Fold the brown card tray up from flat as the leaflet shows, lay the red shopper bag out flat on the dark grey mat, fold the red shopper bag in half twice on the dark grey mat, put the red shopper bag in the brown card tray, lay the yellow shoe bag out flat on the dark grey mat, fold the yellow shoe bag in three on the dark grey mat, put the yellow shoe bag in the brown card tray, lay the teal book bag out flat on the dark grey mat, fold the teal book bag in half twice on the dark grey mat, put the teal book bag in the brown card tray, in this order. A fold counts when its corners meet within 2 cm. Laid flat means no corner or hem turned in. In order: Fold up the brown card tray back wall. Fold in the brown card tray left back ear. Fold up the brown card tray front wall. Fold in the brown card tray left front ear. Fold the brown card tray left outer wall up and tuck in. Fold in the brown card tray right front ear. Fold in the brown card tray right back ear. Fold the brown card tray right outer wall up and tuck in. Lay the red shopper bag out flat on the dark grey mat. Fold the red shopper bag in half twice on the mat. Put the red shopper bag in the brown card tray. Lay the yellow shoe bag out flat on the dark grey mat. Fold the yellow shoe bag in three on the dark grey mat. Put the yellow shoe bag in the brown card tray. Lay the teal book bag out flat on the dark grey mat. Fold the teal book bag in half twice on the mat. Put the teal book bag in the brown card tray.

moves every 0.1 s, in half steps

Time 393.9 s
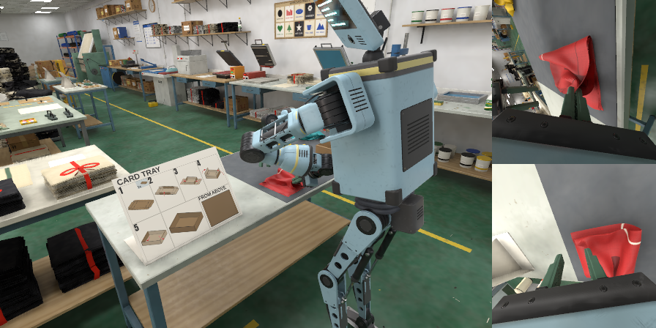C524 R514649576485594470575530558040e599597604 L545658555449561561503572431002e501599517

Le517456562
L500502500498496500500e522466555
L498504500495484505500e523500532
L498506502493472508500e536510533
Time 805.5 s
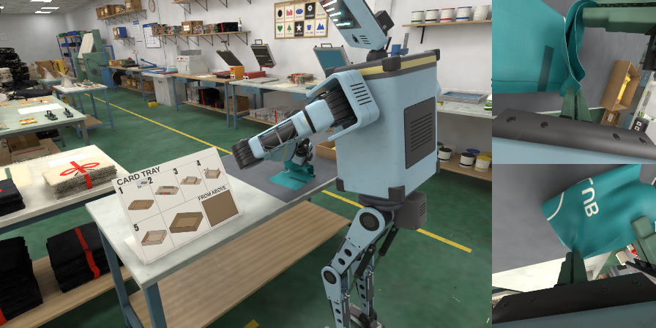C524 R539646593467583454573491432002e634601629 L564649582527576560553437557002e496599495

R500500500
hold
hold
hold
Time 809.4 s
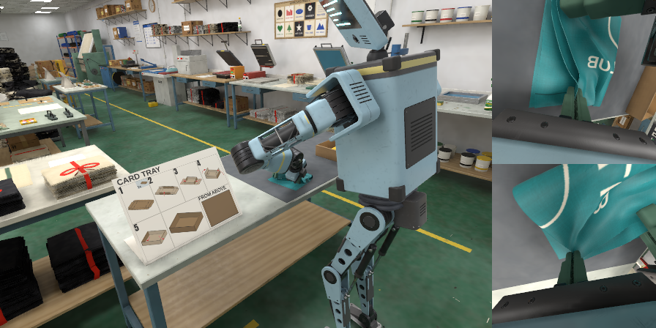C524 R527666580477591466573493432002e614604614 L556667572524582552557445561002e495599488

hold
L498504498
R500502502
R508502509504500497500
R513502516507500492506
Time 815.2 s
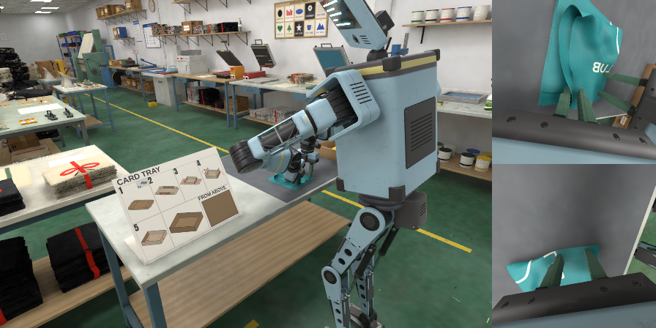C524 R567670588495600494580500440041e636603629 L553666570524582551557445561014e494597485

L489494488
L482492483
L479488480
L479484476
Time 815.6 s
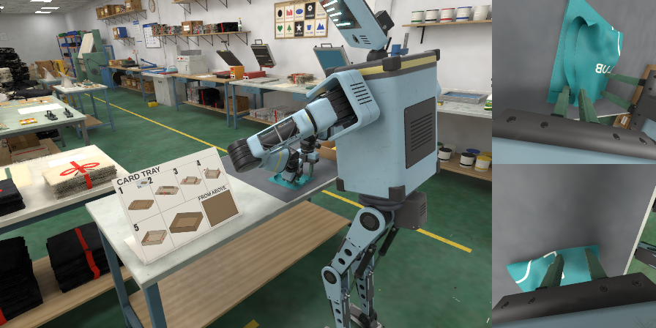C524 R567670588495600494580500440041e636603629 L550665566524583551557446562018e492594480

L481478477495502503500
L486472482489502506500
L492476491484502510500
L497486496480504512500e492482542
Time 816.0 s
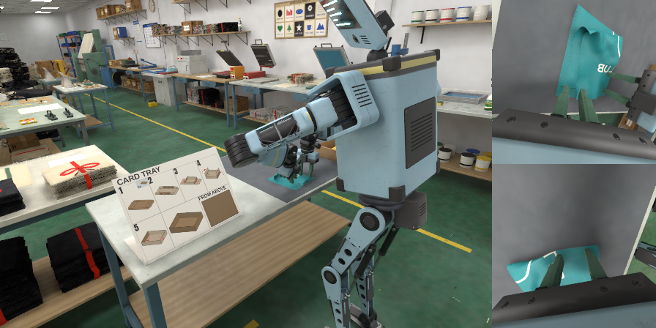C524 R567670588495600494580500440041e636603629 L547659562520587545560453565018e490589480

L500490500476504513500e494484558
L500490500473504516503
L500490500471504516500
L500490500473504516500
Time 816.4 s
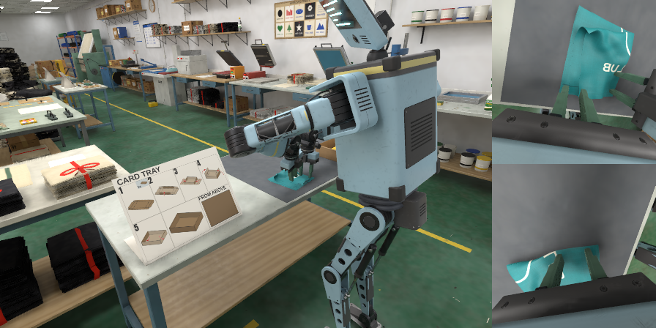C524 R567670588496600494580500440041e636603629 L547657562512595529566470569021e490586493

L500494500484502511500
hold
L500500498498500500500
hold
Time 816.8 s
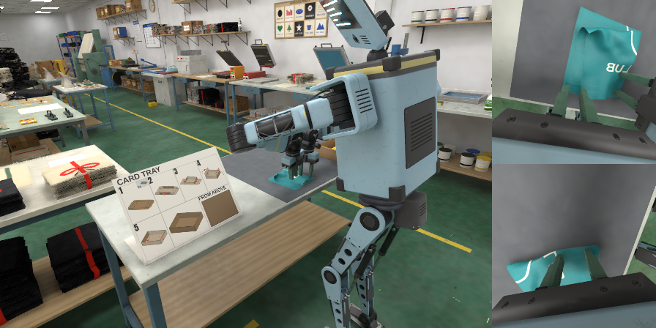C524 R567670588495600494580500440041e636603629 L547656562506598519568482571021e490585499

hold
hold
L511512506510502488490
L521524512518502478479
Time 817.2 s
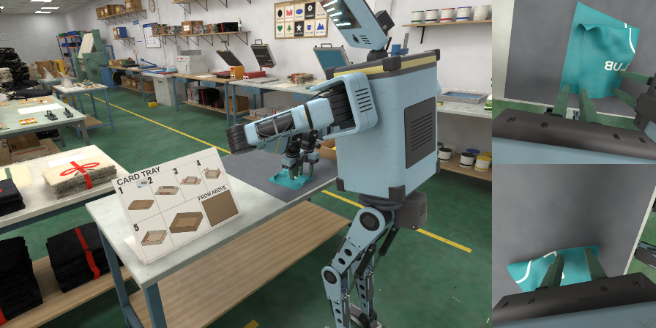C524 R567670588495600494580500440041e636603629 L549658563512597523567475569013e490586497

L523528514521502475500
L521526514522504477500
L519532512515502483500
L512538510508500490500
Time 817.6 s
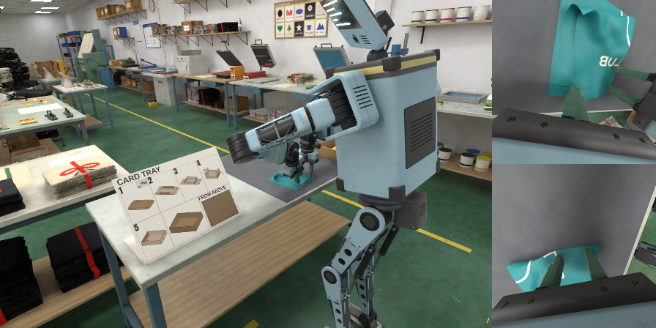C524 R567670588495600494580500440041e636603629 L553664565526591534564458564000e491591490

L508530507
L505516503
L502506502
hold
L500502500
hold
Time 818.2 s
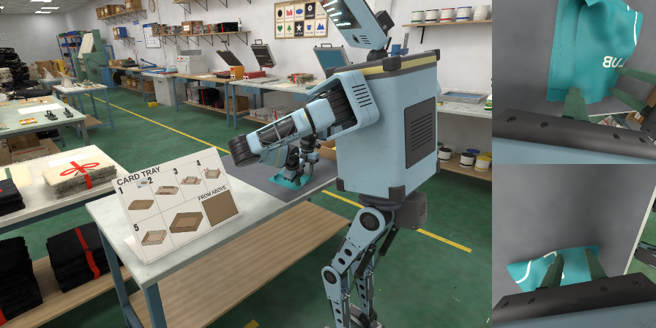C524 R567670588495600494580500440041e636603629 L554668566527590535563456564000e493594491

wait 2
L495500495
L492500489
L489502488
L489502488
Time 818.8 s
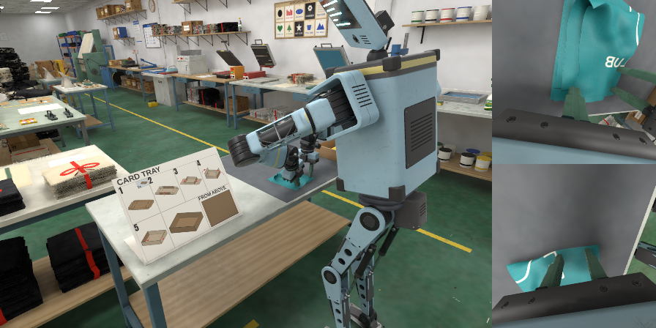C524 R567670588495600494580500440041e636603629 L552668565527590535563456564000e492593489

L490500490
L490500490
L487502488
L490498490
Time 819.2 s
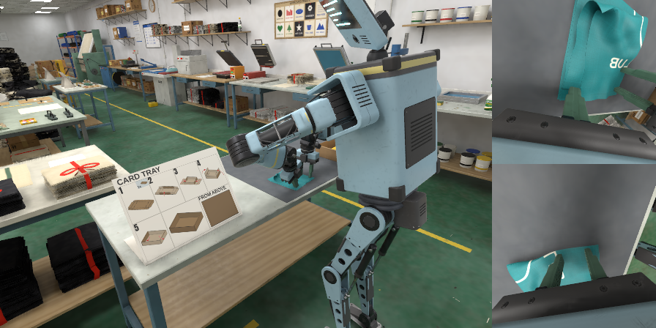C524 R567670588495600494580500440041e636603629 L550668563527590535563456564000e491592485

L494480493
L498462498e491474496
L498470500e492478502
hold
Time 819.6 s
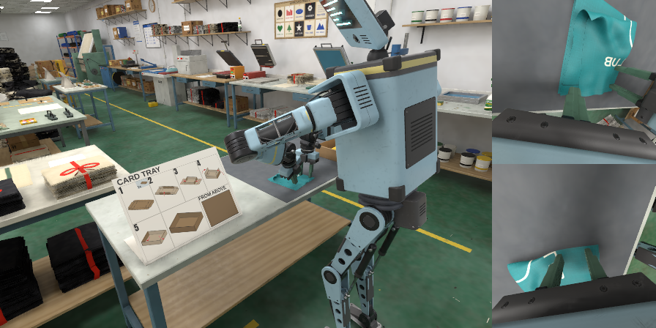C524 R567670588495600494580500440041e636603629 L549662562527590535563456564000e490588484

hold
hold
hold
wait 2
R500488502495500503500
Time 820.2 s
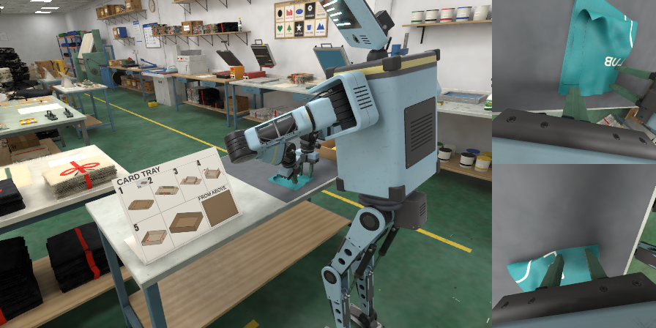C524 R567670588495600494580500440041e636603629 L549663561527590535563456564000e490588484

R502472502491500506500
R503464504489500506500
R501466506489500508500 L503500504
R505474513489500508500 L511500512498500502500
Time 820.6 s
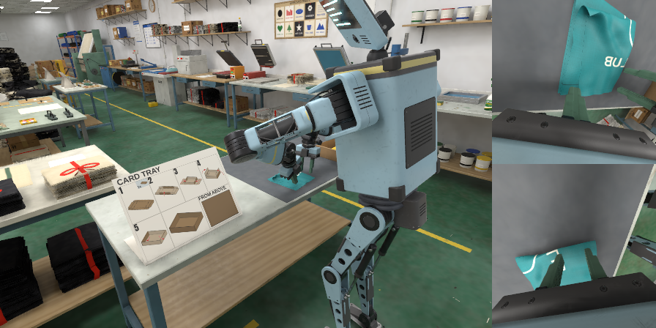C524 R567664589490599487580500440041e640601632 L549663562527590535563456564000e490588485

R507478523491500506500 L521502522497500505500
R510480529493500504500 L524504526497500505500
R510480529493500506500 L524504526497500505500
R510482527493500506500 L524502526495500505500
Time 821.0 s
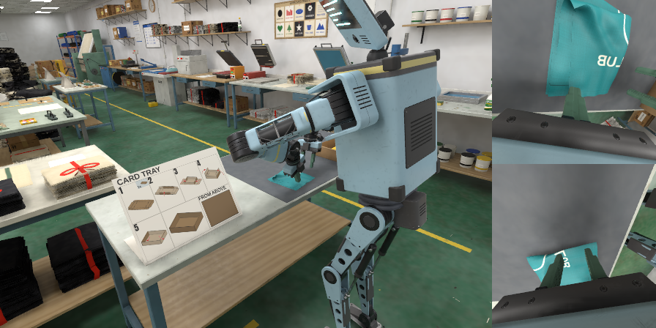C524 R569659594486597481580500440041e648599636 L554663567524591533565460565000e492591493

R507482525493500506500 L523504524
R505490515 L515514515498498502500
R501496506 L505522505
L500522500500500500500
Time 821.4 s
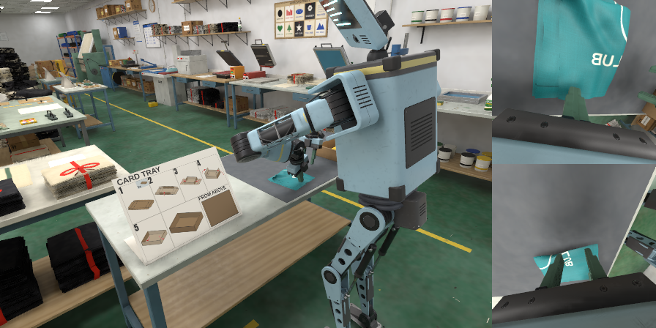C524 R570656598484596478580500440041e652597637 L557666570522592531565462566000e494595499

L500516498
hold
L500502500
hold
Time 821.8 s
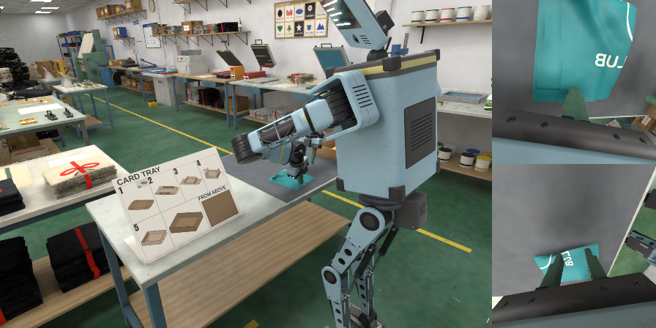C524 R570656598484596478580500440041e651597637 L557668570522592531565462566000e495596499

hold
L500502500
hold
L500502500
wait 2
L495502495
L487502488
L485502487
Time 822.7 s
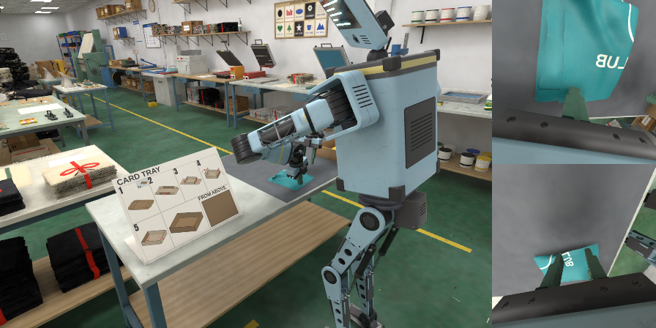C524 R570656598484596478580500440041e651597637 L556668569522592531565462566000e494595498

L485502487
L485502485
L485502485
L485502485
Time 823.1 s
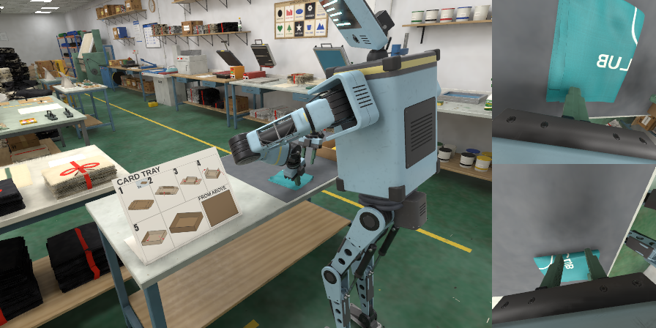C524 R570656598484596478580500440041e651597637 L553668566522592532565462566000e493594494

L485502487
L485502487
L485502487
L490502492
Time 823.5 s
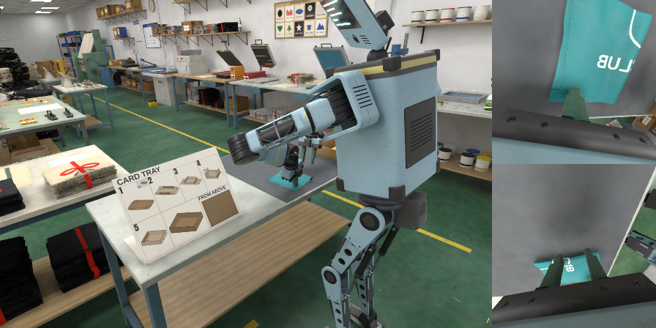C524 R570656598484596478580500440041e651597637 L550668564522592532565462566000e492592490

hold
hold
L500494498
L498484498
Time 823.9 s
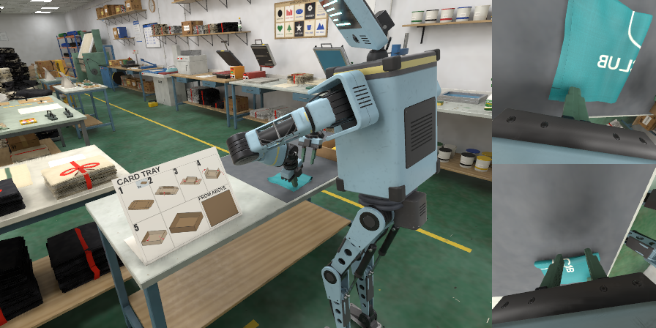C524 R570656598484596478580500440041e651597637 L549667563522592531565462566000e491592489

L500480500
R500500498 L500480502
R493504485502500498500 L498480500
R484508471505500495500 L495480497
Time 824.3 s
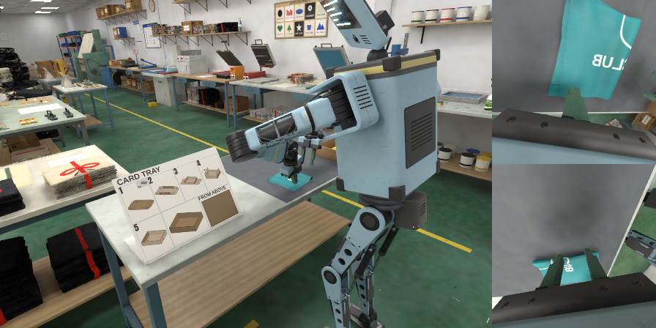C524 R569657596485597479580500440041e650598637 L549663563522592531565462566000e491590489

R481510465507500494500e454502487 L494482493
R481508465509500494500 L494482493
R482508465507500494500 L495480495
R483508467507500494500 L497482496
